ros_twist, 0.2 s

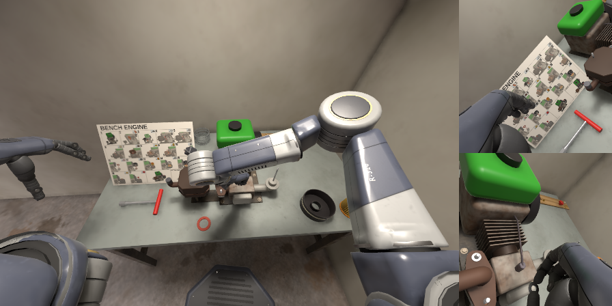R 411 23 190, -1 0 -100, 76 -65 0, 5, tips 18 33 106, 18 60 108, 6 45 64, -10 42 57, -22 41 52. L 297 435 362, 0 0 -100, -98 17 0, 96, tips 15 12 123, 21 -106 124, 4 -106 125, -13 -107 122, -28 -104 102. Base. Head 5 47. Camera 112 9 676, 68 5 -73, 8 -100 0

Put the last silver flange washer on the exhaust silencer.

right_twist: {linear: {x: 0.011, y: 0.151, z: -0.124}, angular: {x: -0.03, y: -0.03, z: -0.06}}
right_gripper: {position: 0.001}
right_thumb: {thumb_x: 0.000, thumb_y: 0.000, thumb_z: 0.000}
right_index: {index_x: 0.000, index_y: 0.000, index_z: 0.000}
right_middle: {middle_x: 0.000, middle_y: 0.000, middle_z: 0.000}
right_ring: {ring_x: 0.000, ring_y: 0.000, ring_z: 0.000}
right_little: {little_x: 0.000, little_y: 0.000, little_z: 0.000}
left_twist: {linear: {x: 0.000, y: 0.000, z: 0.000}, angular: {x: 0.00, y: 0.00, z: 0.00}}
left_gripper: {position: 0.096}
left_thumb: {thumb_x: 0.000, thumb_y: 0.000, thumb_z: 0.000}
left_index: {index_x: 0.000, index_y: 0.000, index_z: 0.000}
left_middle: {middle_x: 0.000, middle_y: 0.000, middle_z: 0.000}
left_ring: {ring_x: 0.000, ring_y: 0.000, ring_z: 0.000}
left_little: {little_x: 0.000, little_y: 0.000, little_z: 0.000}
cmd_vel: {linear: {x: 0.000, y: 0.000}, angular: {z: 0.00}}
head: {pan: 0.00, tilt: 0.00}
